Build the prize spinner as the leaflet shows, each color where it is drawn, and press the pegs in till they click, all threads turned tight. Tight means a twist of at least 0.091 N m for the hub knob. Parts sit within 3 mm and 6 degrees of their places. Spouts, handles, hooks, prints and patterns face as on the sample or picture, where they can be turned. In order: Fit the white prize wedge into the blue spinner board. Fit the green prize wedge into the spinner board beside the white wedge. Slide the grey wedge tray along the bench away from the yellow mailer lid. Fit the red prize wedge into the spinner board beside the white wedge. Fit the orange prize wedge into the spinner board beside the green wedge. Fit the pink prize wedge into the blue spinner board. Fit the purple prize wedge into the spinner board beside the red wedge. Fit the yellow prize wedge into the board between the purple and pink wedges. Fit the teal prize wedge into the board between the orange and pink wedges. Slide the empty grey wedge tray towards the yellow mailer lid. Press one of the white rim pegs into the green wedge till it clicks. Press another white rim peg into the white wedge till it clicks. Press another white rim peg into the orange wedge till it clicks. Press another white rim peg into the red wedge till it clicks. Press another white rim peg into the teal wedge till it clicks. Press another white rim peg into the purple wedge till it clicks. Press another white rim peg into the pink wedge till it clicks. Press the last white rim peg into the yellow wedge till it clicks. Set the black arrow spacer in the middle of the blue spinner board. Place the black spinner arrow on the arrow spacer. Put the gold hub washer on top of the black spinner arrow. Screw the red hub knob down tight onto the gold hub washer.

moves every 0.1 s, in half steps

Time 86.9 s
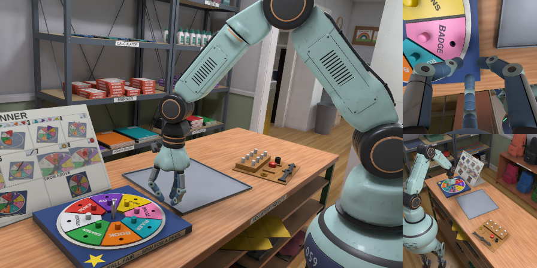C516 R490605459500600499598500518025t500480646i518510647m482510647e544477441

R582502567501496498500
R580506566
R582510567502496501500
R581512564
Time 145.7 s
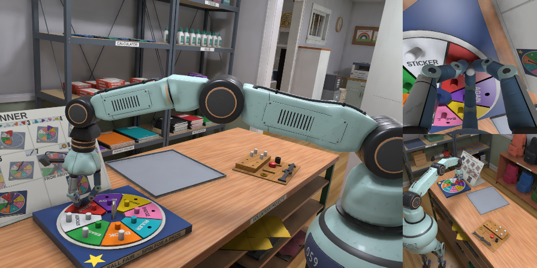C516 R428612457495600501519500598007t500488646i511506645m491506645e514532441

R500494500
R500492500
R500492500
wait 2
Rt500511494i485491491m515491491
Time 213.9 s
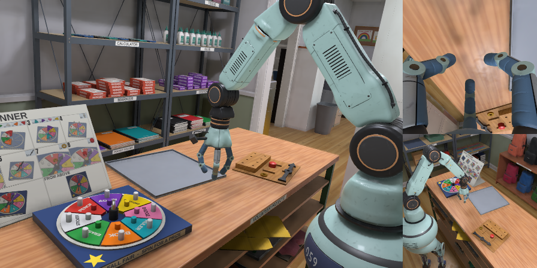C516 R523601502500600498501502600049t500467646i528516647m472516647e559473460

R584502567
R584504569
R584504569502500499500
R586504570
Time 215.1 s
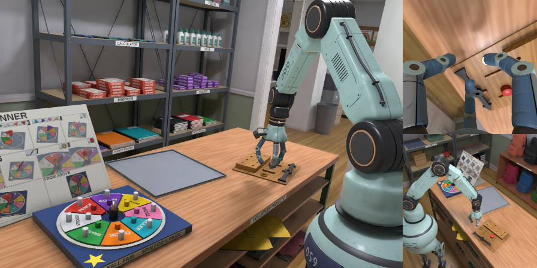C516 R578605547499600499501501600049t500467646i528516647m472516647e584479488

R584512567502500499500
R584514567
R579518563
R569520556
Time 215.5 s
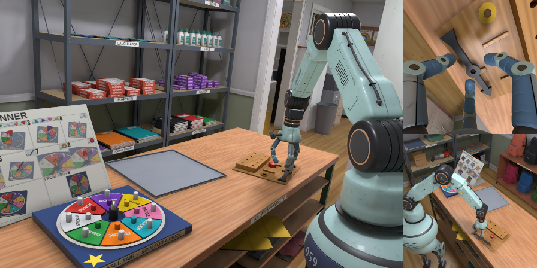C516 R596609561500600500501500600049t500467646i528516647m472516647e594486497

R551520540
R529518523
R512512510
hold
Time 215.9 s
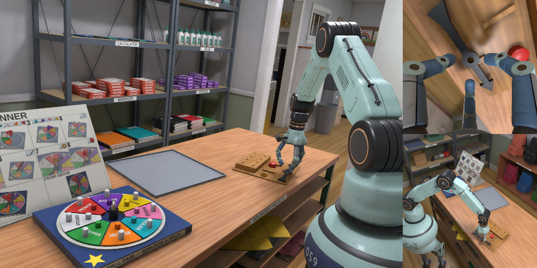C516 R602612566500600500501500600049t500467646i528516647m472516647e598491502

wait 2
R500500500
hold
R500504500500498500500
R502508499500496500500
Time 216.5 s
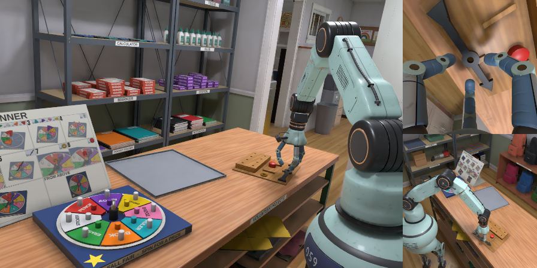C516 R602612566500600500501500600049t500467646i528516647m472516647e598491502

R502516499500496500500
R502520499500496500500
R501524498500496500500
R501522498t500505500i495497500m504497500
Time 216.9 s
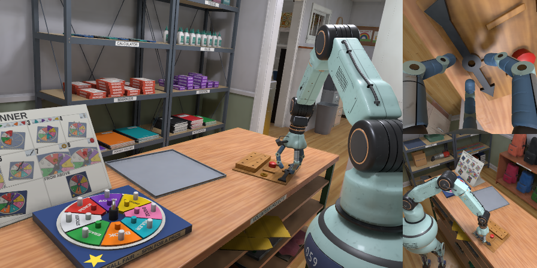C516 R602616565500600500497500600049t500467646i528516647m472516647e598493503

R500518500t500509500
R500512500t500504500i495497500m504497500
Rt500504500i495497500m505498500
Rt500501500i498499499m502499499
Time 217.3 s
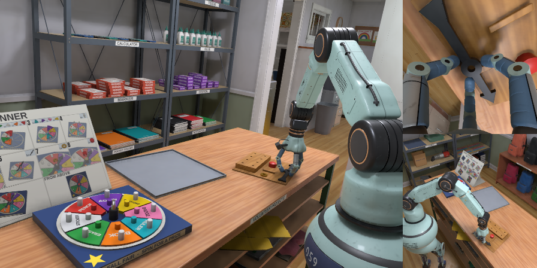C516 R602619565500600500497500600037t500473646i523513647m477513647e598495505

Rt500505499i494496498m506497498
Rt500501500i497498499m503498499
Rt500505498i492495497m507496498
Rt500508497i487493495m511494496
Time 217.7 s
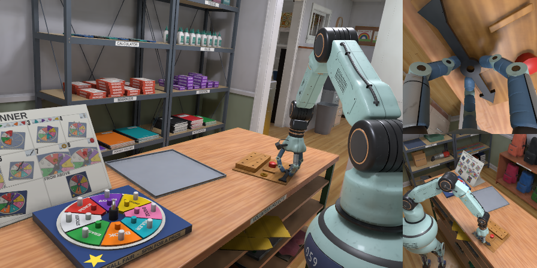C516 R602619565500600500497500600032t500476646i521512646m480511646e598495504

Rt500509496i485492493m512494495
R500494500t500509497i485491493m512495495
R496486499
R484478489500496500500m511497496
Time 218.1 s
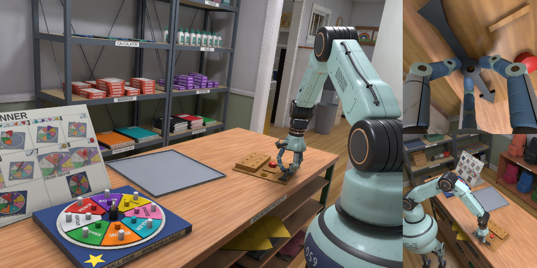C516 R602618565500600500497500600027t500478645i520512646m482508645e598494504

R470472476500494500500i486491494m510497496
R448472459500492500500t500507497i487491494m509498496
R431474446500488500500t500506498i489492495m508499497
R421476437498486499500t500505498m507499497
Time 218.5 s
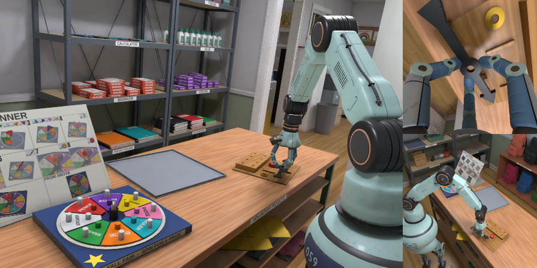C516 R591612557500600501491499600027t500478645i521512646m482509645e592486497

R418478433498484499500i490493496m506500498
R416478433498484499500t500504498
R416478433498484499500i491494496m505500499
R417480435498486499500
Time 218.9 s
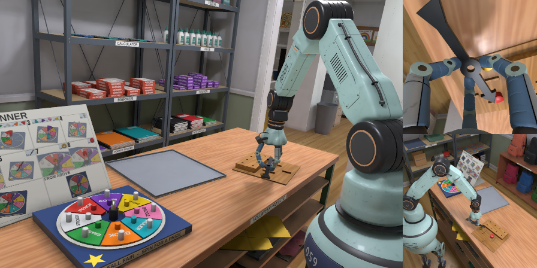C516 R574607542501600500479500598028t500478645i521512647m482509645e582479487

R415480435498486499500i489493495m506499498
R416482433498486499500t500505498i488492494m507499497
R416484433498484501500
R416484433498484501500
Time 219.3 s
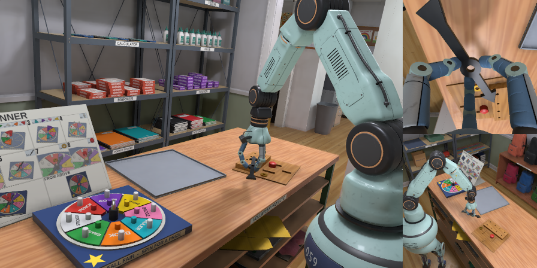C516 R555603528502600500469501595028t500478645i521512647m483509645e573474476

R414484432498484501500t500506498i487492494m508499497
R418486433498486499500t500507498i486491494m508498497
R418486433498486499500
R416488433498486501500i487492494
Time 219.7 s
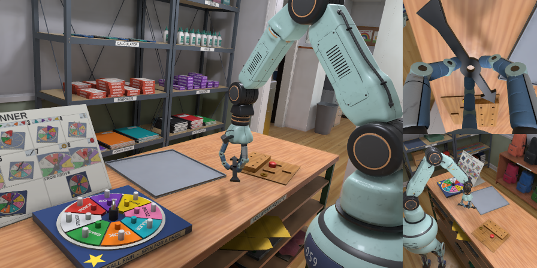C516 R537600513503600499458502591027t500478646i521512647m483509645e565472466

R414490432498484501500t500506498i488492495m507499498
R414490432498484501500t500504498i490493495m505501498
R414492432498486499500t500503499i491494496m503501499
R416492433498486499500t500502499i493495497m502502500
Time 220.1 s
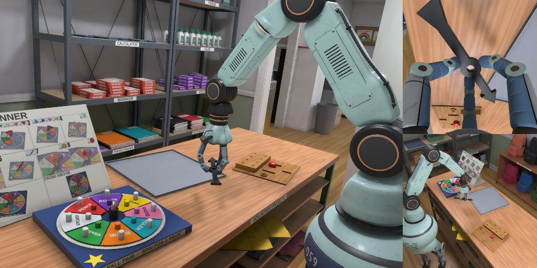C516 R518598499503600499448503585028t500478646i521512647m482509645e558472458

R416494433498484501500
R416494433498484501500i492494496m503501499
R414496432498486501500m504501499
R416498433498486501500i491494496
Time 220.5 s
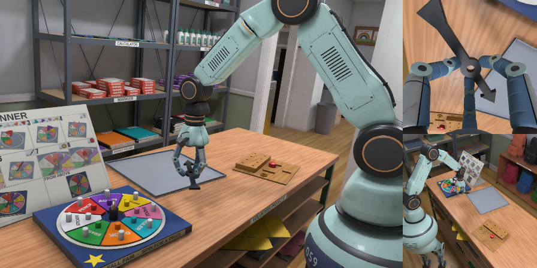C516 R500597484504600498439504579029t500477646i521512647m482509645e551475451

R416498433498484499500t500504499i489493495m505501499
R414498432498484499500t500505498m506500498
R416500433498486501500
R416502433499486502500i490494496m505501499
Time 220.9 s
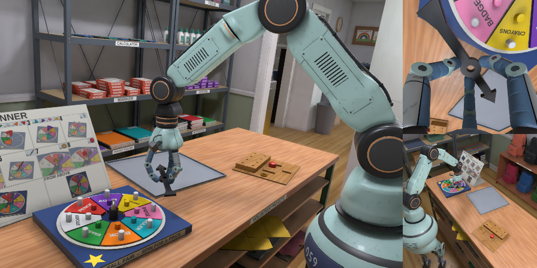C516 R481597469505600498430505571028t500478646i521512647m482509645e542481445

R416502433499484502500t500503499m504501499
R416504433498484501500
R416506433498486501500
R424510440498488501500i491494496m503501499
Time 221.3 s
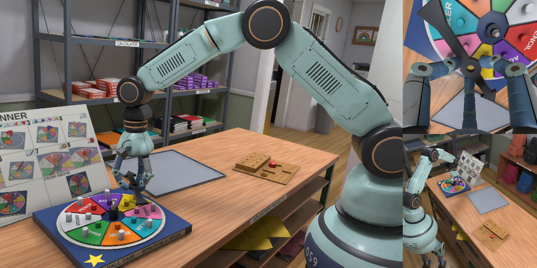C516 R462597455505600498422505563028t500478646i521512647m482510645e532490439

R442512451498490501500
R462514468498492501500
R480512484
R492506493500498500500
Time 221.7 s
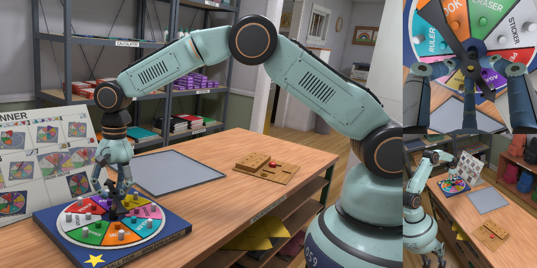C516 R453600447505600497419506558028t500478646i521512647m482510645e526498436

R498502499
hold
hold
R501504502496502505500
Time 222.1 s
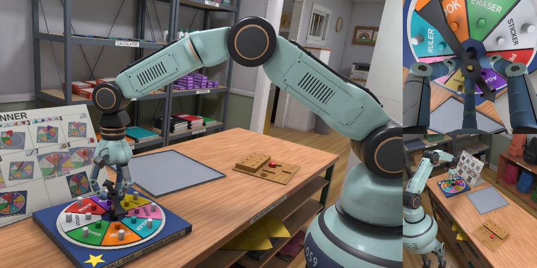C516 R453600447505600497419506558028t500478646i521512647m482510645e526499436

R503508503495504509500
R505512504493506508500
R503516503493504508500
R501518502
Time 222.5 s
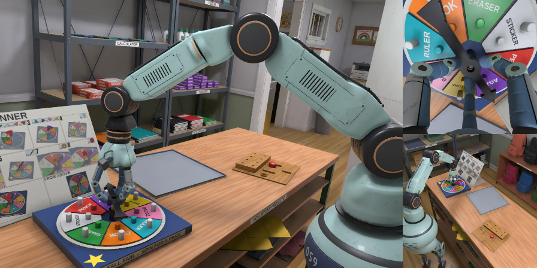C516 R453604448498600492420503560028t500478646i521512647m482510645e527497438

R500518500
R500520500
R500522500
R500520500
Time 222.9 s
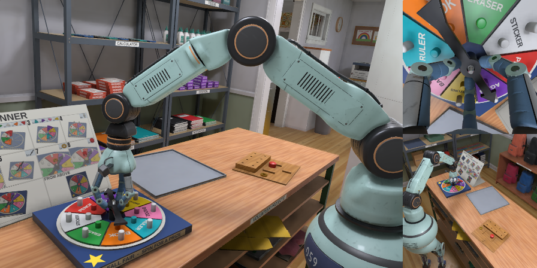C516 R453608448498600492420503560028t500478646i521512647m482510645e526498438

R500514500
R500506500
Ri490493495
hold
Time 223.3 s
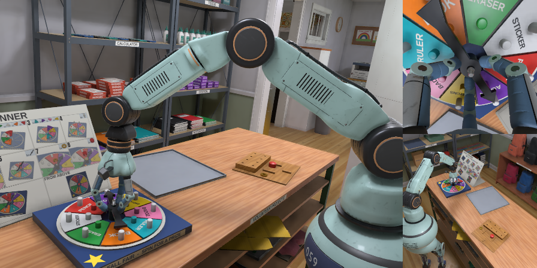C516 R453609448498600492420503560028t500478646i521512647m482510645e526499438

hold
Ri492494496
Rt500501500i497498499m501500500
Rt500499500i501500500m499500500
Rt500497500i502501500m497502500
Rt500495500i504502500m495503500
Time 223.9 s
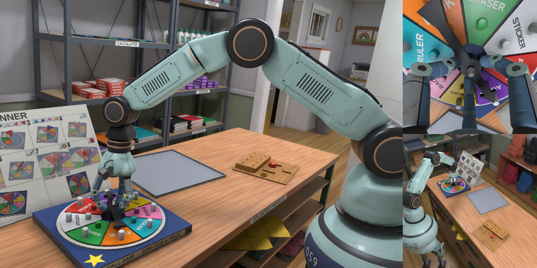C516 R453609448498600492420503560031t500477646i523513647m481509645e526499438

Rt500490501i506504500m491506501
Rt500493501m493505501
Ri503502500m495504501
hold
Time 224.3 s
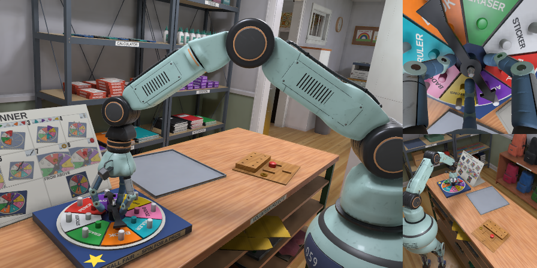C516 R453609448498600492420503560047t500468647i528516647m473515646e526499438

hold
hold
R500492500
R502482501
R508468507
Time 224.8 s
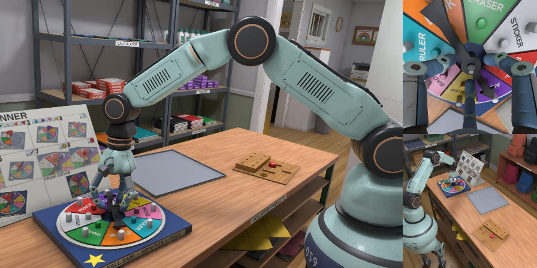C516 R454607448498600492420503560048t500468647i528516647m473516646e526498438

R520458518t500505500i495497500m504498500
R537460536500496500500t500512500i489494500m510494500
R557472553502494501500t500512500i489494500
R572484566502494501500t500512500i489493500m510494500
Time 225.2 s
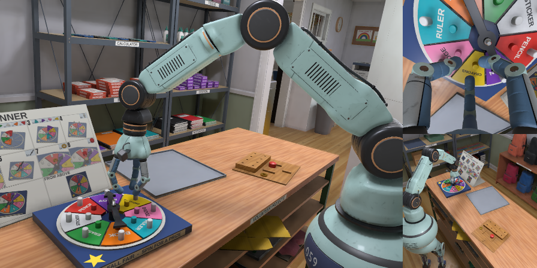C516 R463599457497600493419502558027t500479647i519511647m481511647e533489441

R579494570502494499500t500506500i495497500m504498500
R582502575502492499500t500504500i495497500m504498500
R582504575502492499500t500502499i497498498m502499499
R582502575502494499500t500506497i492496496m507496497
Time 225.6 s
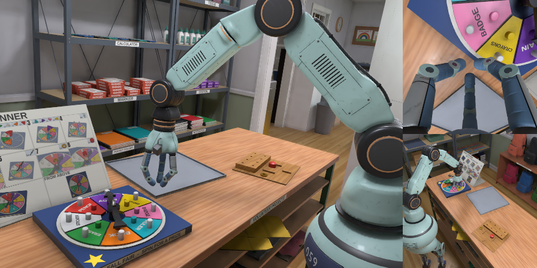C516 R481599472498600494415501553016t500485646i513508646m485509646e541482447

R582500575502494499500t500502499i497498499m502499499
R582502575502492499500t500504499i494496498m506497498
R582502575502492499500t500506498i491495496m508495496
R581502572502494499500t500498502i503502502m499501502
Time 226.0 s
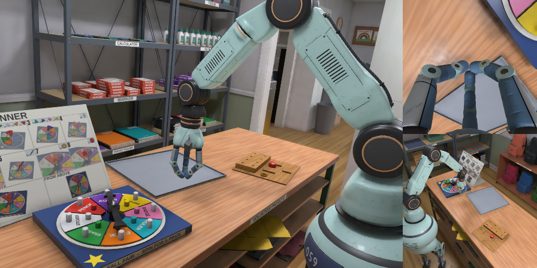C516 R499600489498600495413501549001t500490644i506503643m492505643e549477455

R581502572502494499500t500496502
R582504575502494499500i507504503
R582504575502492499500
R584504575502492499500t500499500
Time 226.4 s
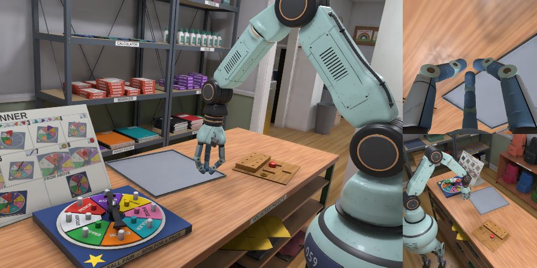C516 R517600505498600496410500544013t500486647i513507647m487508647e557475462

R582504575502494499500
R580506574502494499500
R581508572502492499500
R581508572502492499500
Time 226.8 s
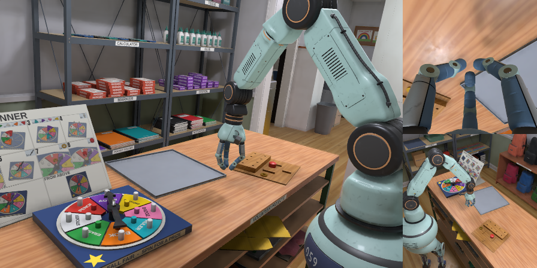C516 R535602521498600497408500539014t500485647i513507647m487508647e564475471

R581510572502494499500
R582512575502494499500
R581514572502492499500
R581514572502492499500
